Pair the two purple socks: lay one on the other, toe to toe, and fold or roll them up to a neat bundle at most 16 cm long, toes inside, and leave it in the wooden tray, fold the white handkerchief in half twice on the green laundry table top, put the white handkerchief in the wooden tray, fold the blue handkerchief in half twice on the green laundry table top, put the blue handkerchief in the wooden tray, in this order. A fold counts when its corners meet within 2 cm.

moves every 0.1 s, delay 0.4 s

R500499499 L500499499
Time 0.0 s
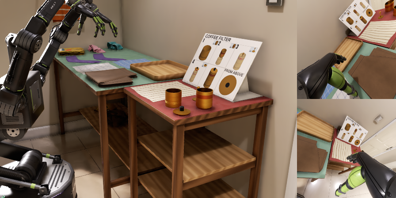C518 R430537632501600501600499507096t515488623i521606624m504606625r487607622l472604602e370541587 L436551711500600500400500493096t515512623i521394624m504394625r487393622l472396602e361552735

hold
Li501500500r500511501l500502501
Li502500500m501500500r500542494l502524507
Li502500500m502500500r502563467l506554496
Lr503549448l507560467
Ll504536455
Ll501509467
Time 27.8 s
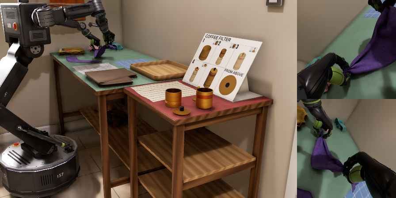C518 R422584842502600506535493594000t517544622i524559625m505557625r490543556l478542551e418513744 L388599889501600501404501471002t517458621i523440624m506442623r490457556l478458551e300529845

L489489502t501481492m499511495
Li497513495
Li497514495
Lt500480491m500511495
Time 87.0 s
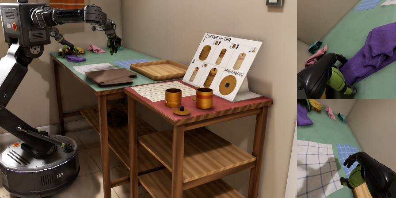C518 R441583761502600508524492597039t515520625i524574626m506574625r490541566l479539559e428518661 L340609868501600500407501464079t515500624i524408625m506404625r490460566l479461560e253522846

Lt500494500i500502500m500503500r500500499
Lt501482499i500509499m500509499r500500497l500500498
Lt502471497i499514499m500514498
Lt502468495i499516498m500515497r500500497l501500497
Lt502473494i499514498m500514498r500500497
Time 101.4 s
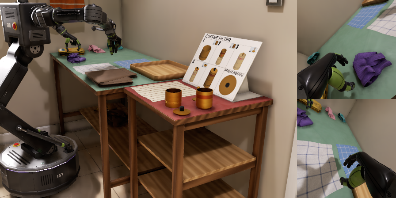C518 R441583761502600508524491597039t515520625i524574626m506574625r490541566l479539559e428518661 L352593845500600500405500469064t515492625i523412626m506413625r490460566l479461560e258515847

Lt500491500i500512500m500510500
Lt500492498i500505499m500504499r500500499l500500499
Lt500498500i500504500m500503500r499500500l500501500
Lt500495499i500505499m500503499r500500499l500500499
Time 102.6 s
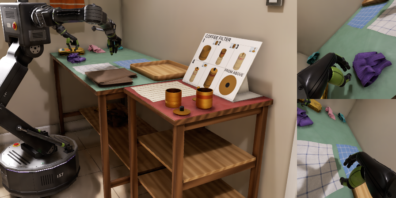C518 R441583761502600508524492597039t515520625i524574626m506574625r490541566l479539559e428518661 L352593845500600500405500469016t515467623i523437625m506436625r490460565l479461559e258516847

L503502483
L504500482
L504500482
L504500482
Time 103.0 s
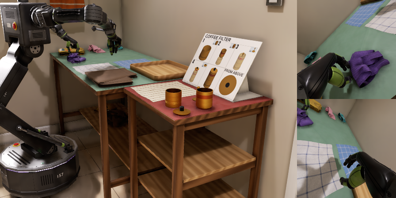C518 R441583761502600508524492597039t515520625i524574626m506574625r490541566l479539559e428518661 L353600841500600500405500469023t515472624i524434625m506434626r490460566l479461559e261520848

L504500483
L505500483
L505501482
L505502482e513502502
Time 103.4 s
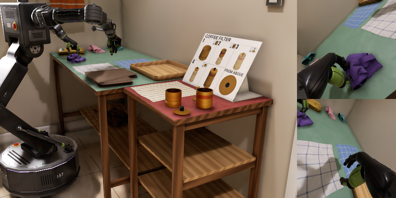C518 R441583761502600508524492597039t515520625i524574626m506574625r490541566l479539559e428518661 L355600834500600500405500469023t515472624i524434625m506434626r490460566l479461559e264522848

L505502483
L505502483
L504502483
L504503483
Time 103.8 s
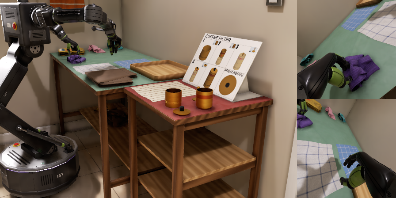C518 R441583761502600508524492597039t515520625i524574626m506574625r490541566l479539559e428518661 L357601827500600500405500469023t515472624i524434625m506434626r490460566l479461559e268524849

L505501484t500506500i500494500m500494499
L503494488t500521500i499479500m501480499
L500485494t501536498i499464498m500468499
L499481499t501536497i499460495m500457496
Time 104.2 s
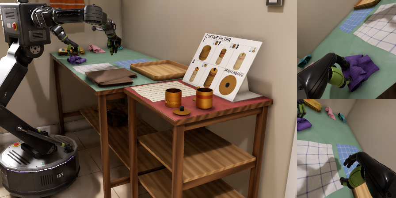C518 R441583761502600508524491597039t515520625i524574626m506574625r490541566l479539559e428518661 L359602819500600500405500469023t515472624i524434625m506434626r490460566l479461559e275526849

L498481503t500521498i500479498m500476499e496486501
L496484509500499500500t500507499i501496500m500493500e491486500
L494488517500498500500m500504502e487489499
L492491522500497500500i500503501
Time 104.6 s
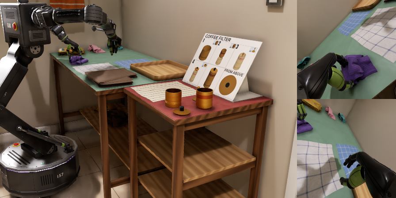C518 R442583761502600508524492597039t515520625i524574626m506574625r490541566l479539559e428518661 L361599815500600500405500469079t515500624i523405625m506407625r490460566l479461559e277524849

L492490524
L492490524500498500500
L492491524500498500500
L492491524500498500500
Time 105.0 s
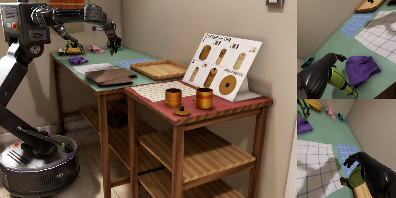C518 R441584761502600508524492597039t515520625i524574626m506574625r490541566l479539559e428518661 L360593819500600500405500468096t515514622i524393624m506392624r490460566l479461559e273520849

L492492522500498500500
L495495514
hold
hold
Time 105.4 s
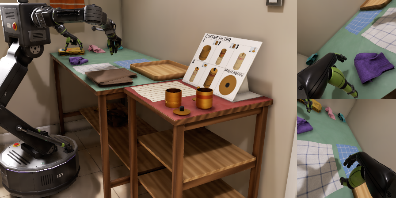C518 R441583761502600508524491597039t515520625i524574626m506574625r490541566l479539559e428518661 L356589831500600500407500464096t515513623i524394624m506393625r490460566l479461559e263517848

L499499499
L500500497
L504505487500505500500
L509511476500510500500e517502503
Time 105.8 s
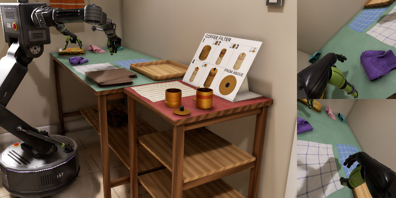C518 R441583761502600508524492597039t515520625i524574626m506574625r490541566l479539559e428518661 L355588836500600500407500463096t515513623i524394624m506393625r490460566l479461559e261517847

L511513470500512500500e522504503
L512513469500513500500e523505503
L512513469500513499500t500499500e524506502
L511514470500513499500e524509501
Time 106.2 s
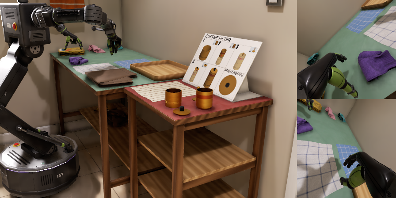C518 R441583761502600508524492597039t515520625i524574626m506574625r490541566l479539559e428518661 L357590830500600500405500470096t515513623i523394624m506393625r490460566l479461559e265517848

L509514473500512500500e521510501
L508513476500510500500e521509500
L506513484500507500500
L502514492
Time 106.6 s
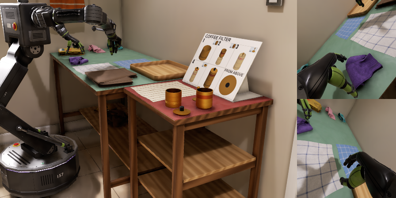C518 R441583761502600508524492597039t515520625i524574626m506574625r490541566l479539559e428518661 L362597817500600500401500489096t515512623i523394624m506393625r490460566l479461559e275520849

L500514497500501499500
L499514499
L499515500
L499513500500500500500
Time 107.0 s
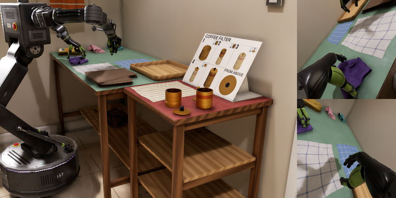C518 R442583761502600508524492597039t515520625i524574626m506574625r490541566l479539559e428518661 L365603810499600500400499500096t515512623i523394624m506393625r490460566l479461559e282524849

L499508500
Lm500501501
Lt500485502i500517502m500514501
hold
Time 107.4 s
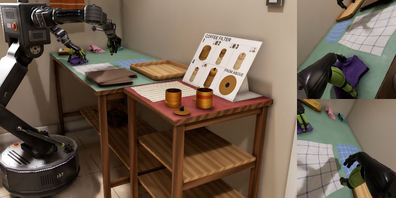C518 R441583761502600508524492597039t515520625i524574626m506574625r490541566l479539559e428518661 L365608809500600500400500500096t515512623i523394624m506393625r490460566l479461559e282528849

Li500514501m500514501
L496504500i500510500m500514501
Li500504500m500513501
Lt500497498i500504500m500506501
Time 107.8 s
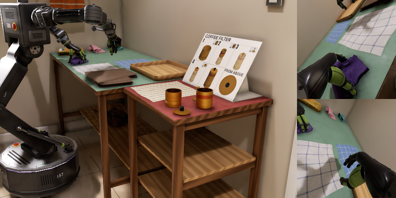C518 R441583761502600508524491597039t515520625i524574626m506574625r490541566l479539559e428518661 L366609809502600501400502500084t515502624i523406626m506400624r490460566l479461559e282530849

Lt500501500
Lt500491500i500507499m500507500r500500498l500500499
Lt500482499i500512499m500512499r500500497l500500497
Lt501479498i499512499m500513499r500500497
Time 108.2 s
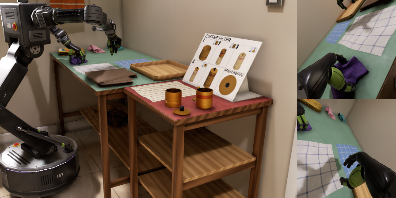C518 R441583761502600508524492597039t515520625i524574626m506574625r490541566l479539559e428518661 L366609809502600501400502500070t515497625i523413626m506409625r490460566l479461559e282530849

Lt501480497i499512499m500514499r500500497l501499497
Lt501483497i500511499m500514500r500500497
L497496500t500487498i500510499m500513500r500500497l501499498
L497483500t500490498i500509499m499511500r500500497l500500498
R498498500 L498473502500499501500t500491498i499508499m499510499l500500498e497478502
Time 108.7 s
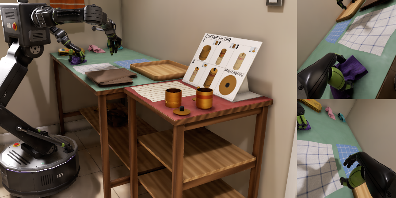C518 R441583761502600508524491597039t515520625i524574626m506574625r490541566l479539559e428518661 L366609809501600501400501500041t516479624i523426625m506419623r490460563l479461557e282530849

R497498501 L500469505500498500500t500497500i500506500m500506500r500499497l500500498e497475500
R495499502500501500500 L502473512500496499500t500500501i500504500l500499498
R492500505500503500500 L505479523500492499500t499502501m500502500
R489500508500504499500 L507487534501488499500i500502500m500502500r499498499
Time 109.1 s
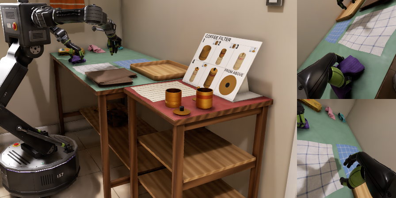C518 R441583761502600508524492597039t515520625i524574626m506574625r490541566l479539559e428518661 L365605810500600500400500500016t516466622i523438624m506433623r491460559l479460554e281525849

R487500510500504499500 L510491543501486498500t500501500r499499501l500500501
R485500511500505500500 L511493548502484497500t500501500m500502500r500500502l500500502
R485500510500505500500 L510494548502484497500i500501500m500501500r500501503l500501503e499499500
R485500510500505500500 L510494548502484497500t500501500r500501503l501501503e502498500
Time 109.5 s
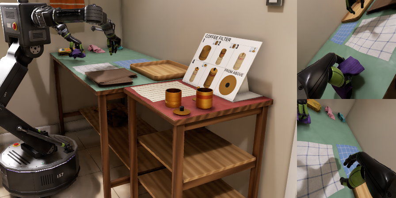C518 R440584762502600508526492596039t515520625i524574626m506574625r490541566l479539559e429518662 L367595815501600501400501493016t516469623i523440624m506435624r491459557l479459552e279519849

R485501510500505500500 L511494547502484497500r500500503l501501503e505499500
R485500511500505500500 L512494547502483498500i501500500r500500503
R486500510500505500500 L511494546501484498500l500500502
R486500510500505500500e505498517 L511494547502484497500t500500501r500500502
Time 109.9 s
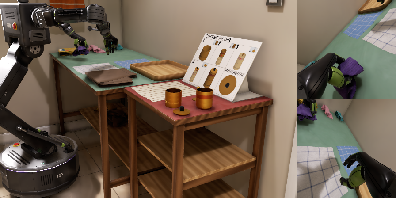C518 R434584767503600508533491594039t515520625i524574626m506574625r490541566l479539559e431518666 L372593835504600503405505471018t515471624i523441625m506436625r490459559l478459553e277519849

R485500510500505500500e505498518 L511494547502484497500
R485500510500505499500e505499519 L511493547502484497500l500500501
R486501510500505499500 L511493547502484497500r500501501
R485501511500505500500 L511494547502483498500m500501500
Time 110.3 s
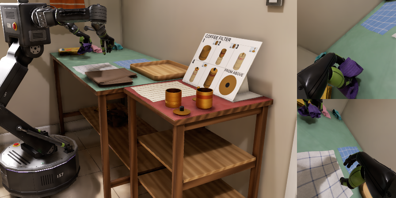C518 R428585772503600508541492591039t515520625i524574626m506574625r490541566l479539559e433518675 L378590859506600506416509446019t515473624i524441625m506436625r490459563l479460557e282519849

R485500511500505500500 L512494547502483498500
R486500510500505500500 L512494547503484497500e532506493
R486500509500505500500 L511493547503484497500i499501500e535506489
R489500507500503500500 L508494536502487498500
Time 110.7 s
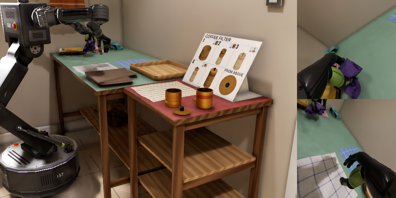C518 R422585777504600508548491587039t515520625i524574626m506574625r490541566l479539559e435518684 L383588880508599510432513428020t515473625i524441625m506436625r490460564l478460558e291521848

R494499503 L504496516
R498499500
hold
hold
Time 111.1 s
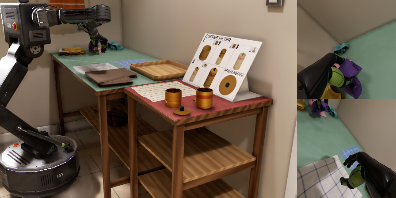C518 R416586782505600507554491584039t515520625i524574626m506574625r490541566l479539559e436519693 L389586901508599514452516414020t515473625i524441625m506436625r490460565l478460558e304524844

hold
hold
hold
R499499500
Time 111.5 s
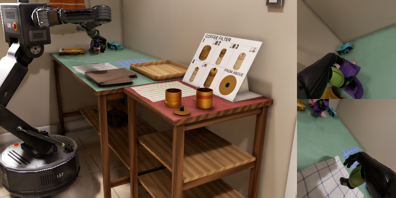C518 R415586782505600507554491584039t515520625i524574626m506574625r490541566l479539559e436519693 L389586903508599515455517413019t515473625i523441625m506436625r490460565l478460558e305524844

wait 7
L499497499
L499489499
L499480499
L499476499
L499476499
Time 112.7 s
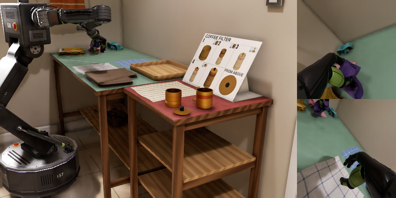C518 R415586782505600507554491584039t515520625i524574626m506574625r490541566l479539559e436519693 L389586903508598515455517413019t515473625i523441625m506436625r490460565l478460558e305524844

L499485499
hold
hold
hold
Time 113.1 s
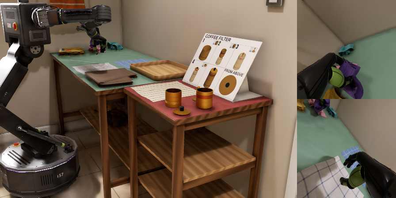C518 R415586782505600507554491584039t515520625i524574626m506574625r490541566l479539559e436519693 L389578903508598516455517413019t515473625i523441625m506436625r490460565l478460558e304520844

hold
hold
L499498498
hold
hold
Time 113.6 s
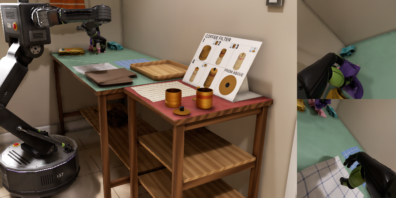C518 R415586782505600507554491584039t515520625i524574626m506574625r490541566l479539559e436519693 L389576903508598515455517413019t515473625i523441625m506436625r490460565l478460558e304519844

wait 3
B500499498
B502497490
B504494479
R501500499 B505491468
B507488458
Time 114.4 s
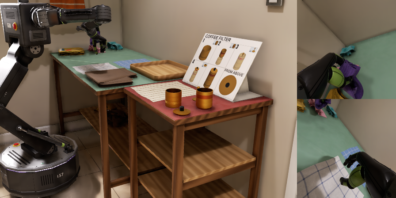C518 R415586782505600507554491584039t515520625i524574626m506574625r490541566l479539559e436519693 L389576903508598515455517413019t515473625i523441625m506436625r490460565l478460558e303519844

B509486448
L500498498 B510484441
B510481434
B511479428
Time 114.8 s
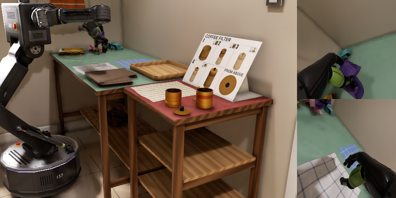C518 R422586774505600507560491579039t515520625i524574626m506574625r490541566l479539559e437519681 L405576896509599515448517416019t515473625i523441625m506436625r490460565l478460558e319519843

B512478424
B512478422
B512478421
B512478422
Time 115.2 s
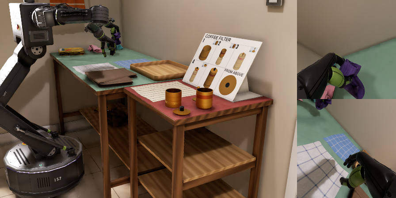C518 R436586754506600506572492569039t515520625i524574626m506574625r490541566l479539559e436519662 L439576877511599513436517425019t515473625i523441625m506436625r490460565l478460558e342519839

B512478425
Lt500499499 B512479429
Lt500502500i500490501m500495501r500500502l500500501 B511481434
Lt500505500i500487500m500492500 B509484441
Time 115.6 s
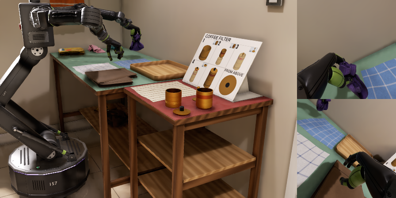C518 R451586715507600504588491547039t515520625i524574626m506574625r490541566l479539559e425519623 L486576833514599510418517445019t515473625i523441625m506437625r490460565l478460558e387519821

Lt500505500m500493500 B508486449
Ll501501501 B507488459
B505491470
B503495480
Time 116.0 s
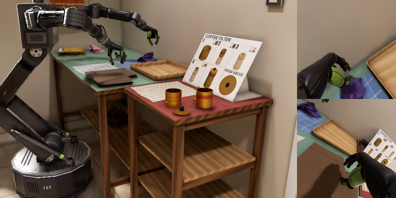C518 R455586683508600503596491528039t515520625i524574626m506574625r490541566l479539559e411519600 L514576791516599507409517463024t515474624i523436626m506434625r490460566l478460559e413519801

B501498490
hold
hold
hold
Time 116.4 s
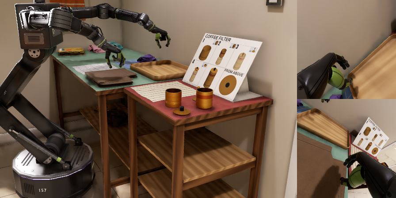C518 R455586666508600502598491518039t515520625i524574626m506574625r490541566l479539559e404519590 L525576767517598505405517473034t515477624i523429625m506429625r490460566l479461560e424519791

hold
hold
hold
hold
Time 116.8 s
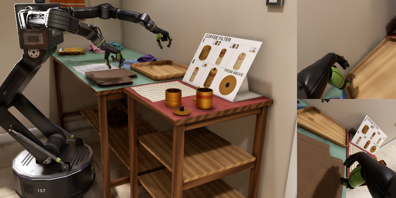C518 R454586664509600502598491516039t515520625i524574626m506574625r490541566l479539559e402519589 L526576764517598505405517475034t515478624i523429625m506429625r490460567l479461560e425519789

L487501516499494501500t500504500i500496500m500496500
L476503532498488502500t500516500i500484500m500484500
L471504539498485502500t500527500i500473500m500473500
L471505538498485503500t501527500i500474500m500471500
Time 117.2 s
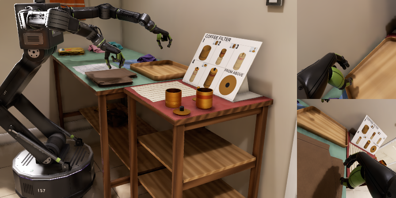C518 R454586664508600502598491516039t515520625i524574626m506574625r490541566l479539559e402519589 L526576764517598505405517475034t515478624i523429625m506429625r490460567l479461560e425519788

L472505538498486503500t500519498e484497524
L473504537498486503500i500493499e484497522
L472504537498485503500e485498520
L471505538497485503500
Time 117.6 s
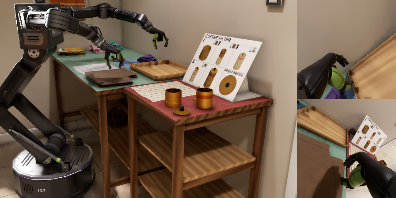C518 R454586664509600502598491516039t515520625i524574626m506574625r490541566l479539559e402519589 L518577775514599505409515461066t515493625i523412626m506412626r490460567l479461560e421519798

L472504537497486503500
L472504537498486503500
L472505537498485503500
L472505537498485503500
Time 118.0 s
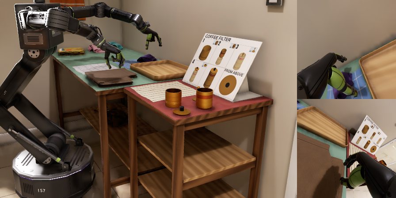C518 R454586664509600502598491516039t515520625i524574626m506574625r490541566l479539559e402519589 L505580793508600504421509439096t515512623i523396625m506394625r490460567l479461560e411518811

L472504537498486503500e483498514
L474504534498487503500
L483502521499492502500
hold
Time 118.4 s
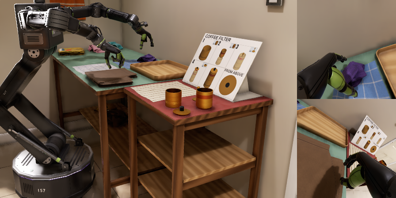C518 R454586664509600502598491516039t515520625i524574626m506574625r490541566l479539559e402519589 L493583810504600502436504423096t515512623i523396625m506394625r490460567l479461560e403519819

L499498499
hold
hold
hold
